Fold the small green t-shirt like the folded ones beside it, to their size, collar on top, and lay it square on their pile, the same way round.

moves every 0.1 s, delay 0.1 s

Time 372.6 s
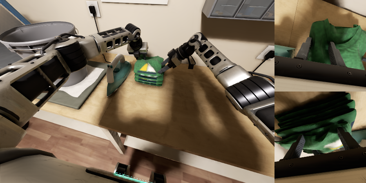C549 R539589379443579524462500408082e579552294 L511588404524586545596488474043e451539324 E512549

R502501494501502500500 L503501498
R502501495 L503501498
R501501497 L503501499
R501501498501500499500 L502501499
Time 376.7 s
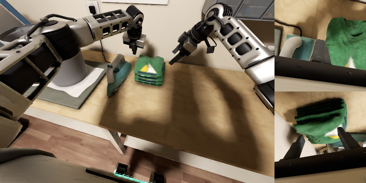C549 R549569373462587532463517409082e592545291 L499576398498591542595515474000e449529325 E512549

L495511499502500506500
L497509499501500504500
L499510499
L499512499
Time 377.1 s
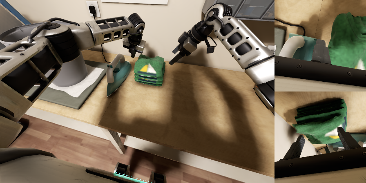C549 R549569373462587532463517409082e591545291 L497581398491589545594522474000e448530325 E512549

L499512500
L499512500
L500512499
L500513499
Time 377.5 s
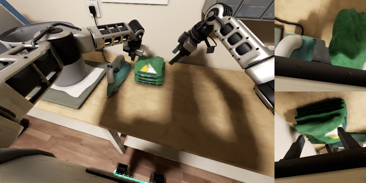C549 R549569373462587532463517409082e591545291 L497586397491589544594522474000e448533325 E512549

L500512500
L499511500
L500507499
L502503499
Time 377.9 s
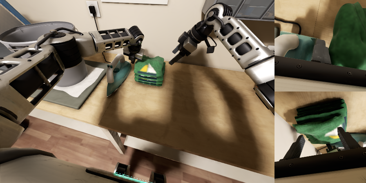C549 R549569373462587532463517409082e591545291 L496591397491589544594522474000e448535325 E512549

L505501498
L506500498
L506500498
L506500498
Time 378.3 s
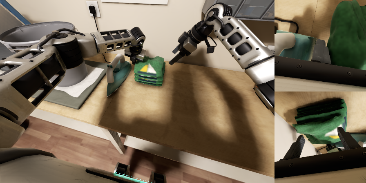C549 R549569373462587532463517409082e591545291 L499592396491589544594522474000e449536325 E512549

L506500498
L506501498
L506501498
L506500498
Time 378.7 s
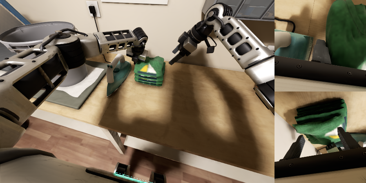C549 R549569373462587532463517409082e591545291 L501592395491589544594522474000e451536325 E512549

L505500498
L503500499
hold
L501500500
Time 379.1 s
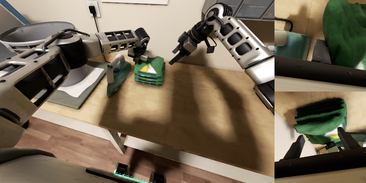C549 R549569373462587532463517409082e592545291 L503592395491589544594522474000e453536324 E512549

hold
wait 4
L498498501
L496494501
L495487501
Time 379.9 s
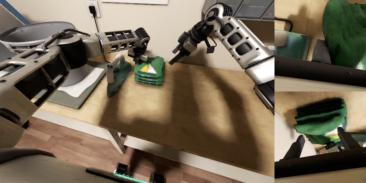C549 R549569373462587532463517409082e591545291 L503592395491589544594522474000e452536324 E512549

L496482501500500499510
L499478501500500498500
L502476500499500497534
L508479498499500496500
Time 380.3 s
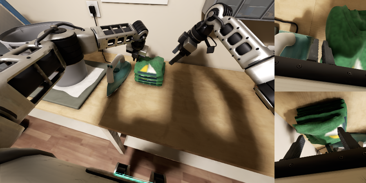C549 R549569373462587532463517409082e592545291 L502583395493589544594520474024e450531325 E512549

L513483496500500495531
L520489494500500495500
L525493494499500494526
L529498493499500493500
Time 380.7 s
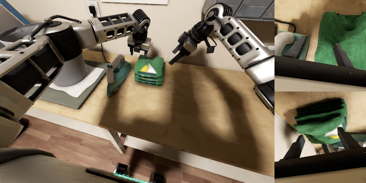C549 R549569373462587532463517409082e592545291 L507577394499590544595514474070e451529325 E512549

L529501493500500493505
L526506493500500494500
L521509494500500495500
L512508497
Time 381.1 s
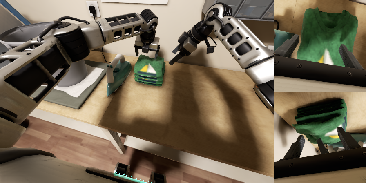C549 R549569373462587532463517409082e591545291 L520578390508590543596504474100e457531324 E512549

L504506500
L501506500
L501508500
L501509500
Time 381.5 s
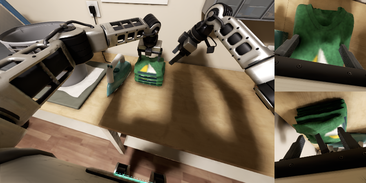C549 R549569373462587532463517409082e591545291 L522580390510590543596502474100e458532324 E512549

L500510500e501508500
L500510500e502510500
L500509501e500506499
L501509500
